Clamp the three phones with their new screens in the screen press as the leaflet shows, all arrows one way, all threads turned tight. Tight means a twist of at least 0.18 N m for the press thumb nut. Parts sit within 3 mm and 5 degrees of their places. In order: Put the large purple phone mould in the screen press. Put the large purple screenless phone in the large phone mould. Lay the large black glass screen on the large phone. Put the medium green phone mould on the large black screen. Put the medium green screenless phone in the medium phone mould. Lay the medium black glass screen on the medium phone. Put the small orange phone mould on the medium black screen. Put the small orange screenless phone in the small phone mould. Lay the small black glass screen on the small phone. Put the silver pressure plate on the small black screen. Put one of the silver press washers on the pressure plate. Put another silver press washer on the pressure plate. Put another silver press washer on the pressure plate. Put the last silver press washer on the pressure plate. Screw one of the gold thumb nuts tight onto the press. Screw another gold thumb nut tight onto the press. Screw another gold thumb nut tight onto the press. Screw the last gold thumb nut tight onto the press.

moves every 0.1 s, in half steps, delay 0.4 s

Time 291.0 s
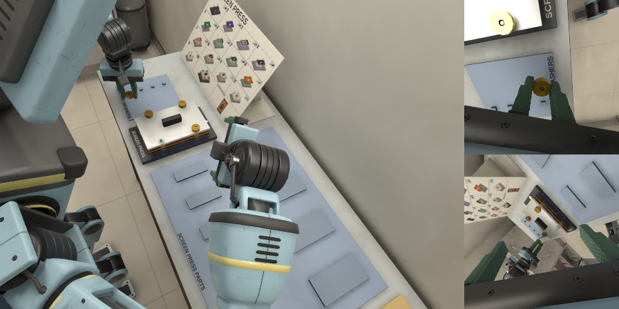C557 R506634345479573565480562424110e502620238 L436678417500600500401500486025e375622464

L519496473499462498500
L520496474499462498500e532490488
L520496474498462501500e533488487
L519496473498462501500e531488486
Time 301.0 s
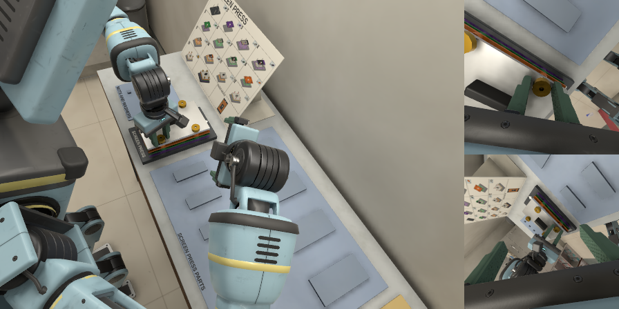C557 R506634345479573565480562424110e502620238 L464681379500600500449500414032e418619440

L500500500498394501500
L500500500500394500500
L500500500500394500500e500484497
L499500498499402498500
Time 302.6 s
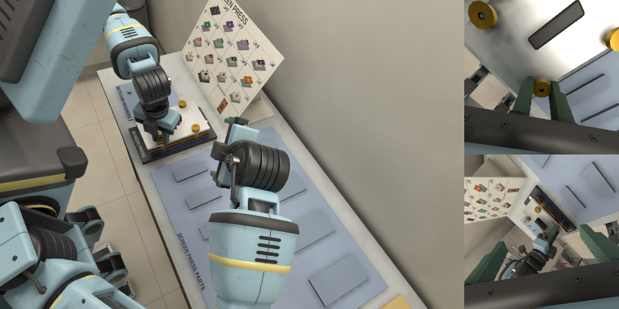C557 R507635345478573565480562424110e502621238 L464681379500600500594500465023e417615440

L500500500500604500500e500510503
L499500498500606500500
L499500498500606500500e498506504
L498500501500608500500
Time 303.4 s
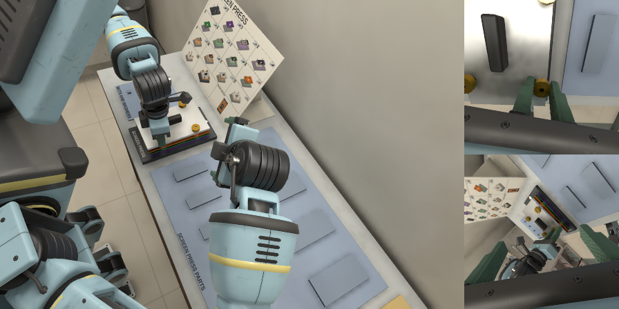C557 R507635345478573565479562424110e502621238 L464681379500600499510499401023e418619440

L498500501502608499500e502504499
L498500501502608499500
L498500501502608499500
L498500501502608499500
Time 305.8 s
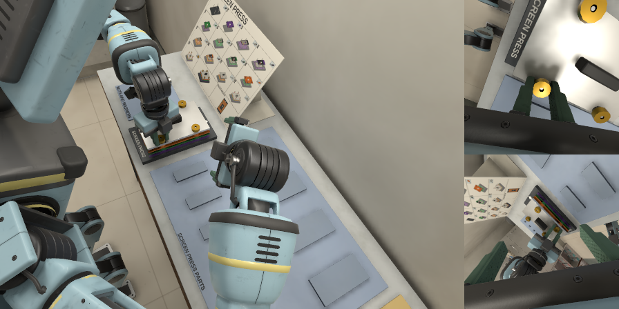C557 R507635345478573565480562424110e502621238 L464681379500600500572500569023e418626441

L500496500
hold
hold
L500496500500500500510
L500496500500500500509
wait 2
L498502501500474500500
L497500500500430500500
L499500498500400500500e500494500
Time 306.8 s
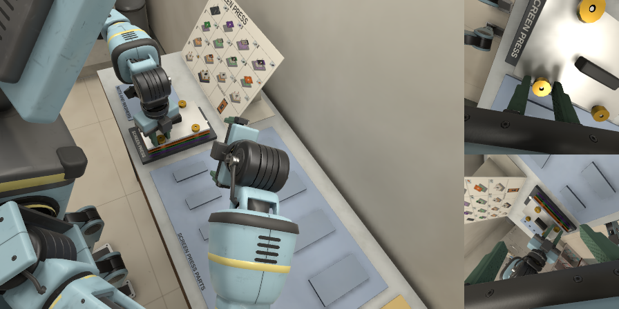C557 R506635344479573565480562424110e502621238 L464681379500600500572500569032e418625441

L502500499500390500500
L500500500500386500500
L500500500500386500500e497492503
L500500500498386501500
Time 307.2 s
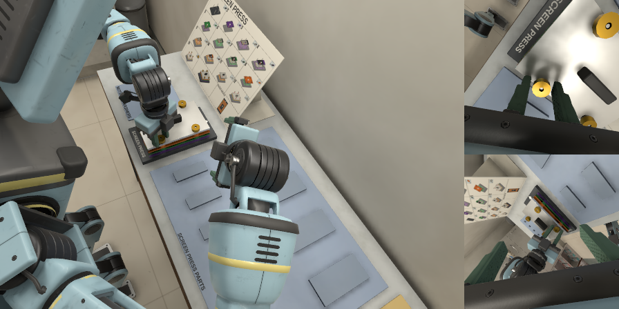C557 R507635345478573565480562424110e502621238 L464681379500600500546500589032e418625441

L500500500498386501500
L500502500500388500500e498494501
L500500500500388500500
L500498500500388500500e500486497
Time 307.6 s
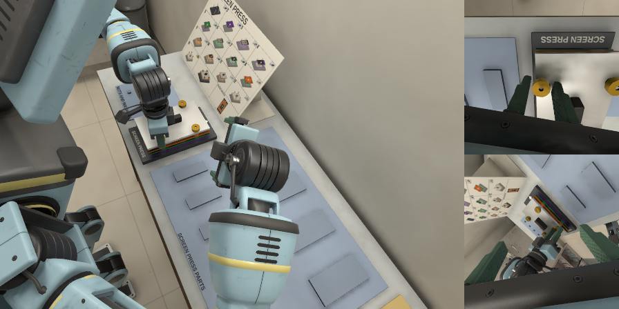C557 R507634345479573565480562424110e502621238 L464681379500600500465500594032e418624441

L500500500500386500500
L500500500500386500500
L500502500498388501500e500494500
L500500500500388500500
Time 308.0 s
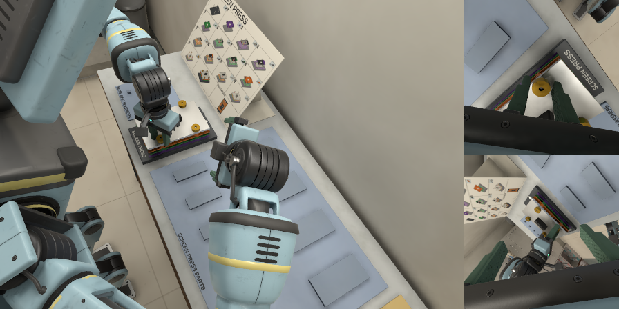C557 R507635345478573565480562424110e502620238 L464681379500600500404500527032e418622441

L500500500500388500500
L500498500500388500500e500486497
L500500500498386501500
L500500500497386500500
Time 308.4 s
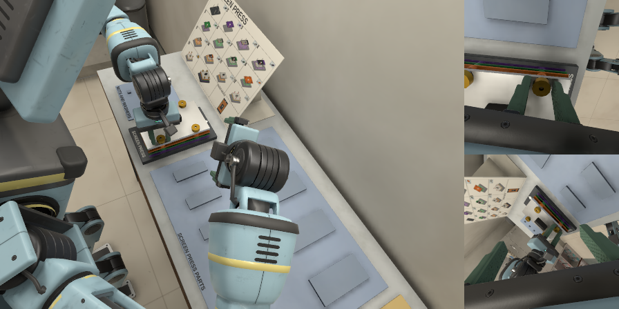C557 R507635344478573565479562424110e502621238 L464681379500600500416500446032e418621441

L500500500499388498500e499488498
L500500500500388500500
L500500500498388501500
L500500500498386501500
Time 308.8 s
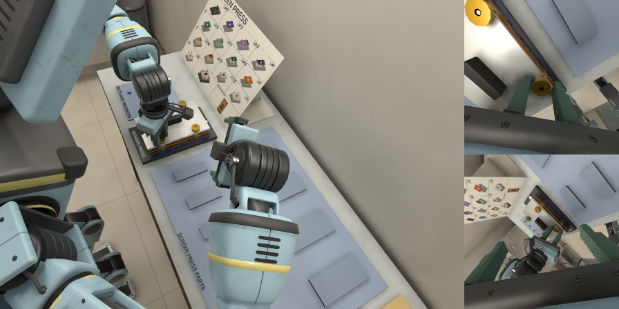C557 R507635344479573565480562424110e502621238 L464681379500600500473500404032e418619440

L500500500500386500500e500484497
L499500498500388500500
L499500498500388500500
L500500500498412501500e499490498
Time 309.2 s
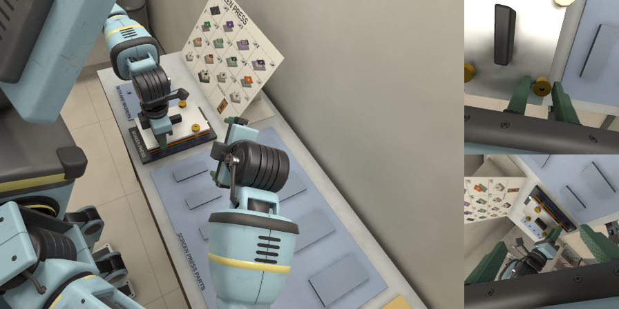C557 R507635344478573565480562424110e502621238 L464681379500600500553499416032e417617440

L501500502500456500500
hold
L499500498500500500500
L500498500500502500494
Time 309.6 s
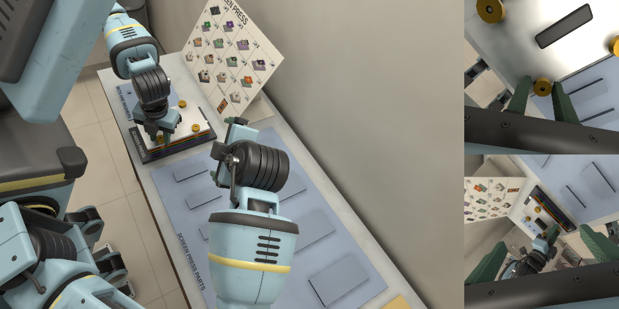C557 R507635345478573565480562424110e502621238 L464681379500600500599500487032e417614440

L500500500
L500500500500500500500
L500500500500500500494
L500500500
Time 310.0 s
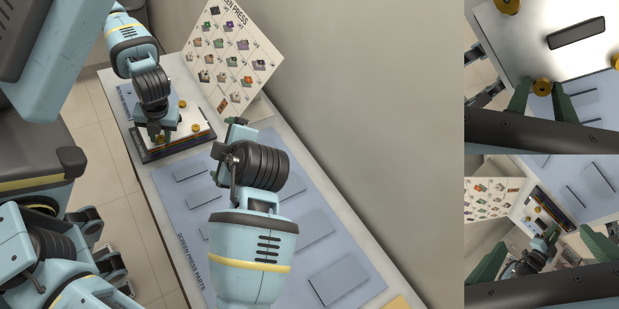C557 R507635345478573565480562424110e502621238 L464681379500600500600500492031e417614439

L498500501500500500494
L498500501500524500500
L498500501500570500500
L498500501500602500500e501510504
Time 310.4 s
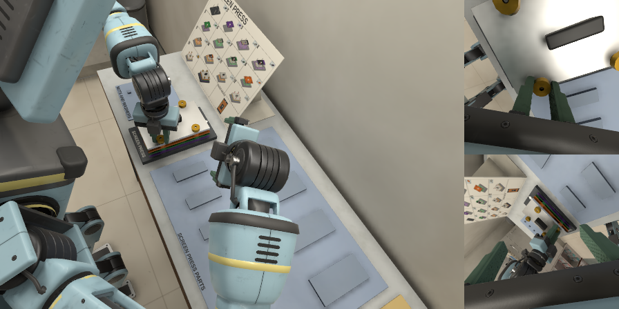C557 R507635344478573565480562424110e502620238 L464681379500600500600500492024e417614439

L498500501500612500500
L500500500500614500500
L498500501500614500500e500510503
L498500501502614499500
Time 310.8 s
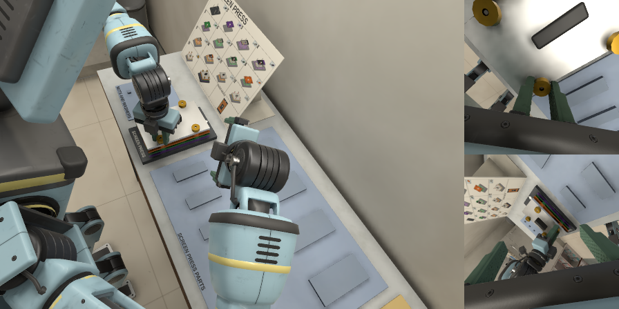C557 R507635344478573565480562424110e502620238 L464681379500600500592500460023e417615440

L498500501502614499500
L498500501500612500500e500510503
L498500501500612500500
L500500500502612499500e502504499
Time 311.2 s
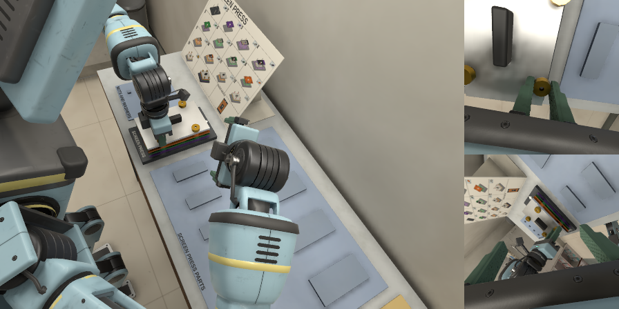C557 R507635344478573565479562424110e502621238 L464681379500600500522500402023e417618440

L498500501502614499500
L500500500502614499500
L498500501502612499500
L498500501502612499500e502504499
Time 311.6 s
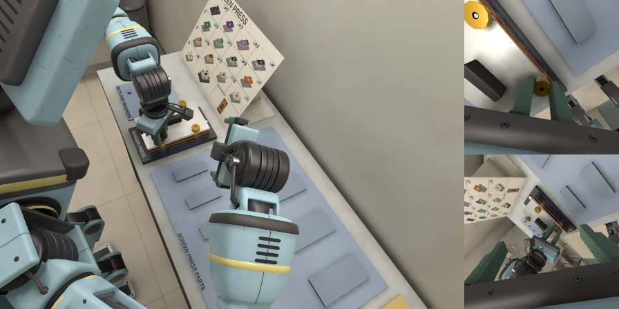C557 R507634344479573565480562424110e502621238 L464681379500600499442500418023e417620441

L498500501502614499500
L500500500502614499500
L500500500502612499500e500500500
L498500501502612499500
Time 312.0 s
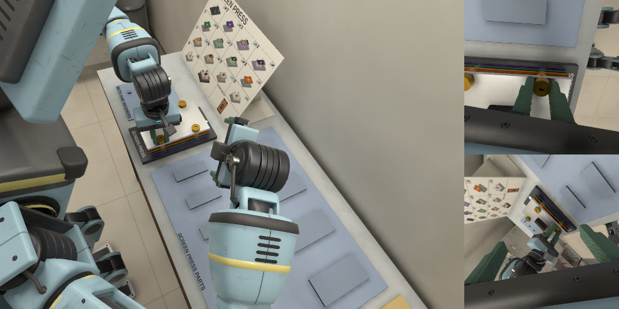C557 R507635344478573565480562424110e502621238 L464681379500600499402500478023e418622441

L498500501502614499500
L498498501502614499500
L497498500500614500500e500502500
L497498500500612500500
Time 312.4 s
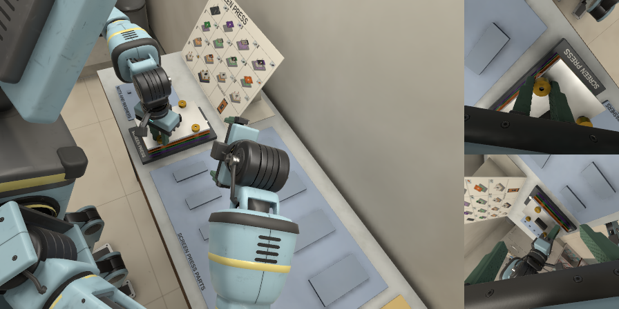C557 R507635345479573565480562424110e502621238 L464681379500600500425500566023e418623441

L498498501500612500500
L498498501502614499500e500502500
L498498501502614499500
L498498501500588500500
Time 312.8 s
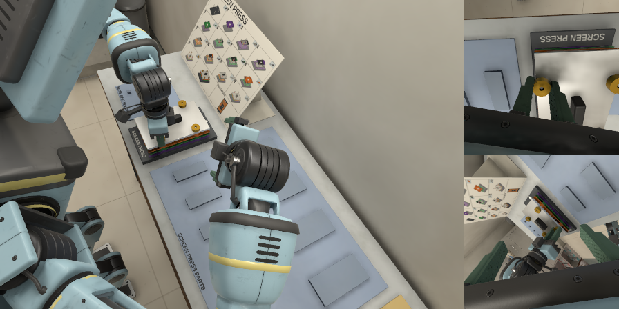C557 R507635345478573565480562424110e502621238 L464681379500600500499500600023e418625441

L498498501500542500500
L498498501500512500500
hold
hold
